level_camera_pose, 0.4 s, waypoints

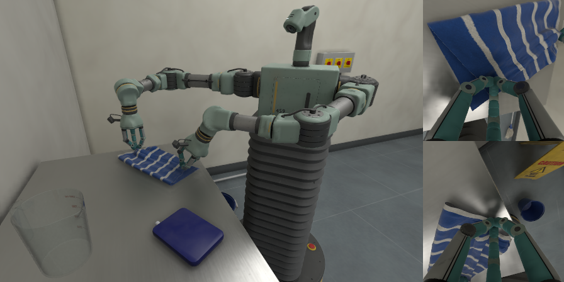R -328 420 885, 0 100 0, 62 0 79, 0, tips 0 -5 148, 5 4 148, -9 6 148. L -102 430 743, -48 85 22, -76 -53 36, 0, tips 0 6 146, 4 -2 146, -6 -2 146. Camera 446, 0 41 91, 100 0 0
R418605471500600500562500579000t500500500i500500500m500500500 L474608436452585522424447536000t500500500i500500500m500500500

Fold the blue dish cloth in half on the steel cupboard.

R422598469500600500566500575038t500528481i468479470m532481472 L477608434452585522423447536033t500475483i470517474m529516475
